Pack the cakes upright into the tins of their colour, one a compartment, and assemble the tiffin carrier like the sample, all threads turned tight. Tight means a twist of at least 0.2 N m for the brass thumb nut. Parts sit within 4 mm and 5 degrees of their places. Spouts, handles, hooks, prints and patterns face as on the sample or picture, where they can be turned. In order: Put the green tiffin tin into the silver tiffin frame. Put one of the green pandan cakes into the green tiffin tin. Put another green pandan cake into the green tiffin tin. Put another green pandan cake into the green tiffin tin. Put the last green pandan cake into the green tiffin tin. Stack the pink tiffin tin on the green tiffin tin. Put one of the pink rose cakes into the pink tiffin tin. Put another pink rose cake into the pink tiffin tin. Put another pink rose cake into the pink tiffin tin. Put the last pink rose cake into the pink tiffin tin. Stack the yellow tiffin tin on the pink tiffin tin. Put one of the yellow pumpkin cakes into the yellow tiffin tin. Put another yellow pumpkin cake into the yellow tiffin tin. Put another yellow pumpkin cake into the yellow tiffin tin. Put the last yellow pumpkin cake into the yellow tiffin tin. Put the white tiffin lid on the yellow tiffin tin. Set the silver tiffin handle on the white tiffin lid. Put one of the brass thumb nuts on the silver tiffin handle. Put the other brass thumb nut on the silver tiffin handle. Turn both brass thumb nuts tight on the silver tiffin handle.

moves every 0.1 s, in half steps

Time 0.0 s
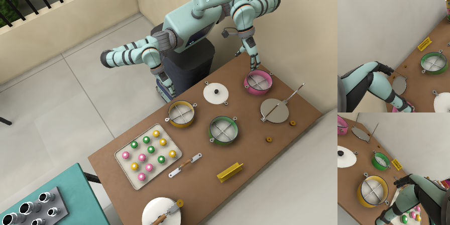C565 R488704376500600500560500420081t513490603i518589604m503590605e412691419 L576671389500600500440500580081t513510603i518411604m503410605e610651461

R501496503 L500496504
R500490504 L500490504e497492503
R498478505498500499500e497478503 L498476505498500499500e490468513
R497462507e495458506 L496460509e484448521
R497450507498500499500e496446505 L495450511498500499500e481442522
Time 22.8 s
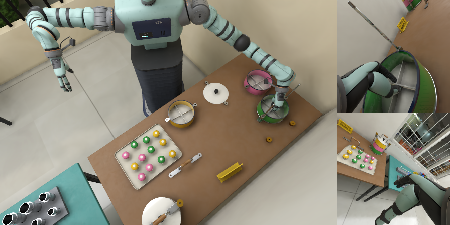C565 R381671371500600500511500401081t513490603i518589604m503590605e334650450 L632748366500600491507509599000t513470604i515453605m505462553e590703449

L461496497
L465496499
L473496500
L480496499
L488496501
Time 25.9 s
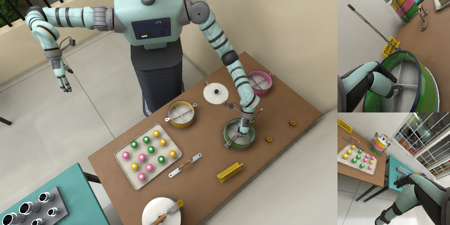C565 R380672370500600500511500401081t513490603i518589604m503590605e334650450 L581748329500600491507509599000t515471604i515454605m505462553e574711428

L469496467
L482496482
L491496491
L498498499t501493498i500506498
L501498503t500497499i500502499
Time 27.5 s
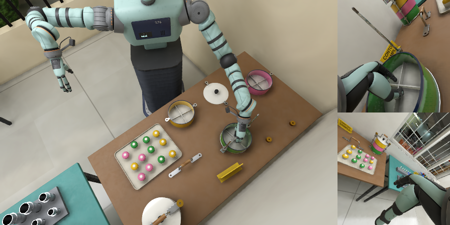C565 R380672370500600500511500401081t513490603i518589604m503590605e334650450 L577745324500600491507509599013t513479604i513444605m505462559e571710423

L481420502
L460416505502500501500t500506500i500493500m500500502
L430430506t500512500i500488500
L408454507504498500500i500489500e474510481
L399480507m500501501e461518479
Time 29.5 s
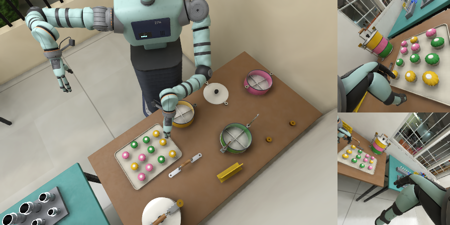C565 R380672370500600500511500401081t513490603i518589604m503590605e334650450 L487730329500600500503500600030t513490604i513431605m505464562e536710404

hold
hold
B501497502
B506490507
B512479515
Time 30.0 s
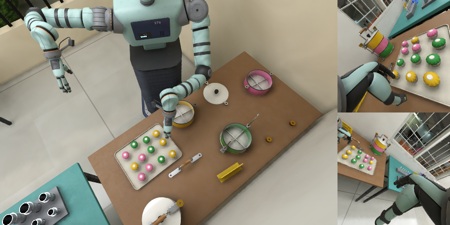C565 R380671368500600500512500401081t513490603i518589604m503590605e333650447 L487730328499600499501501600030t513490604i513431605m505464562e535710404

B518468522
B523459528
B527453533
B530449536
B531448537
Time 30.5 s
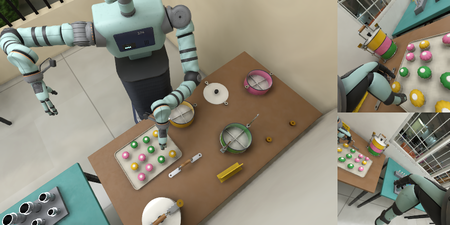C565 R369672339500600500524500403081t513490603i518589604m503590605e315650416 L481730313500600500489500599030t513490604i513431605m505464562e521710395

B531448537
B529451535
B525456531
B521464525
B516473519
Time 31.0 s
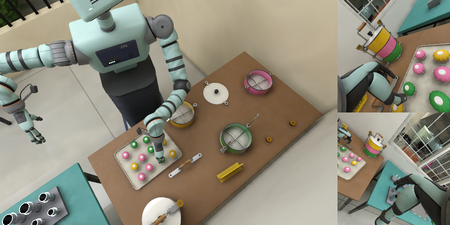C565 R363672311500600500535500406081t513490603i518589604m503590605e300650379 L477731298500600500478500597030t513490604i513431605m505464562e507710385

B509483512
hold
hold
hold
hold
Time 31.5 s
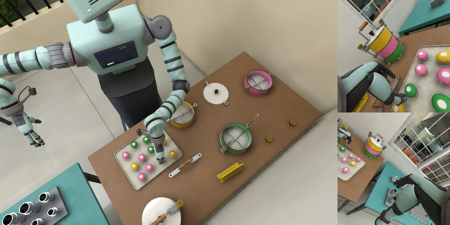C565 R364671310500600500537500407081t513490603i518589604m503590605e298650373 L478730298500600500476500597030t513490604i513431605m505464562e505710383

hold
hold
hold
hold
hold
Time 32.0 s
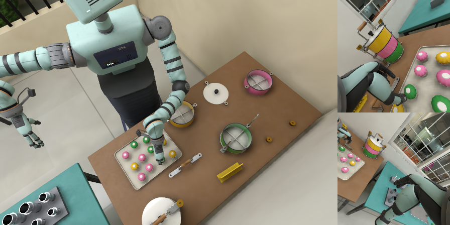C565 R364672309500600500537500407081t513490603i518589604m503590605e298650373 L477730297500600500476500597030t513490604i513431605m505464562e505710383

hold
L502514501
L502532501
L503536503
L502532504
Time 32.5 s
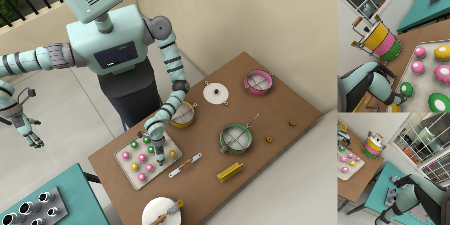C565 R364672308500600500537500407081t513490603i518589604m503590605e298650373 L478737297500600500476500597030t513490604i513431605m505464562e505712384

L500518503
hold
hold
L502498501500498500500
hold
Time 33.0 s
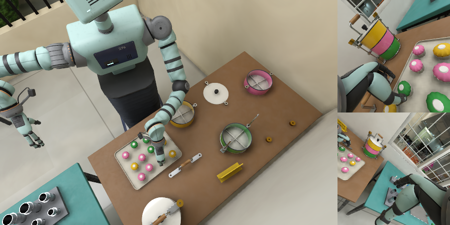C565 R364672309500600500537500407081t513490603i518589604m503590605e298650373 L478739297500600500475500597030t513490604i513431605m505464562e505712385

hold
L502496504
hold
L500504503t500499500i500501500
L502516501
L503524503
L502526504
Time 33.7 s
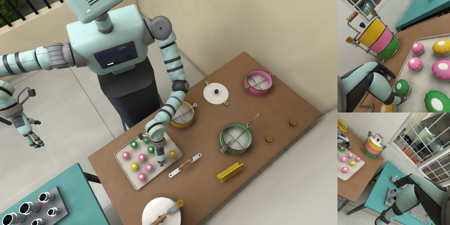C565 R364672309500600500537500407081t513490603i518589604m503590605e298650373 L478743297500600500475500597029t513490604i513432605m505464562e505713386

L500520503t500494500i500505500
L500508503498502499500
Li500505500
Lt500496500i500505500
Lt500498500i500503500
Lt500496500i500504500m500500498
Lt500495499i500505499m500500497
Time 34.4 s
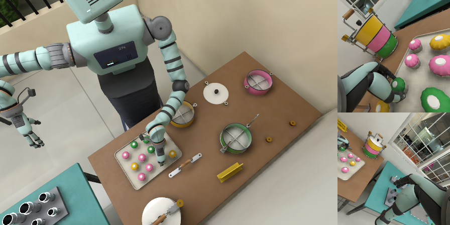C565 R364672309500600500537500407081t513490603i518589604m503590605e298650373 L478746297501600500476501597022t513485604i513437606m505464562e505714387

Lt500494499
Li500506499m500500497
L503498503m500500497
hold
Lm500500498
hold
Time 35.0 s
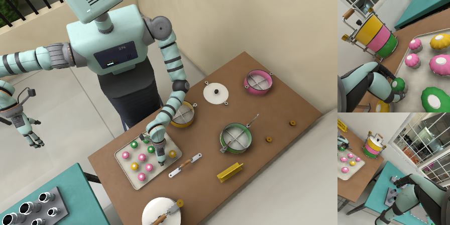C565 R364672309500600500537500407081t513490603i518589604m503590605e298650373 L478746297501600500476501597020t513484604i512439605m506463557e505714387

hold
L500480503
L503458503
L507432504500498500500
L516414509500494500500t500494499i501505499e508482485
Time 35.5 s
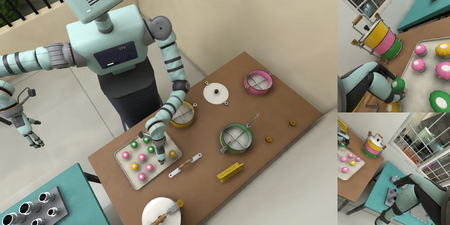C565 R364672308500600500537500407081t513490603i518589604m503590605e298650373 L479735298500600500475501597020t513484604i512439605m506463556e505713385

L544424520500482500500e517488496
L574444530500472500500
L593466536500468500500
L600484540500464500500
L602490539500462500500
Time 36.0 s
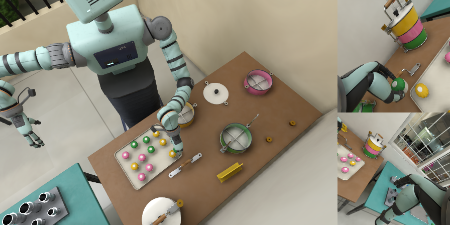C565 R364672309500600500537500407081t513490603i518589604m503590605e298650373 L502725306500600499449501586019t513483604i513439605m506463556e511713389

L602490539501462498500
L600490540501464498500e527502524
L602490541500464500500e528500522
L603490540500462500500e524500518
L602490538501462498500e522496514
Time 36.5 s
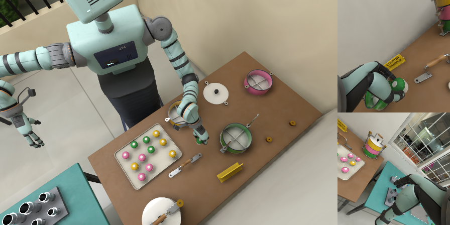C565 R364672309500600500537500407081t513490603i518589604m503590605e298650373 L530722316500600499422500563019t513483604i513439605m506463556e518715396

L600490540501464498500e524494513
L600488540500464500500e524492513
L600488540500462500500e526488510
L600488540501462498500
L600490540501464498500
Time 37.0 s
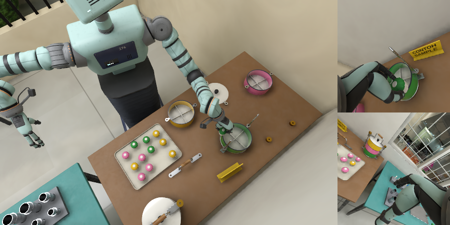C565 R364672309500600500537500407081t513490603i518589604m503590605e298650373 L558720327499600500405499532019t513483604i513439605m506463556e525712399

L599492539500464497500
L592512535498466499500e533478513
L581536531500472500500
L553564522501482498500
L521584510500492497500
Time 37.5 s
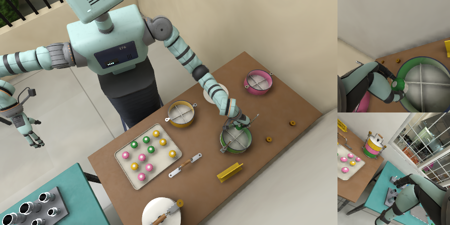C565 R364672309500600500537500407081t513490603i518589604m503590605e298650373 L578730334500600500400500508019t513483604i513439605m506463556e532708403

L505570504
L499544502
L499520502
hold
hold
hold
